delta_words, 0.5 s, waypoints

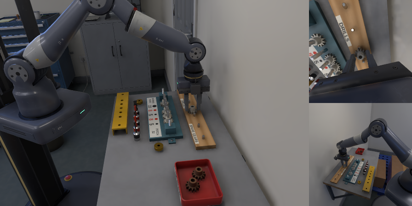R 115 463 753, -1 100 0, 100 1 7, 34. Base. Camera 502, -3 50 87, 100 7 0

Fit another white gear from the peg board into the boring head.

R left 1 close 34 B500500500
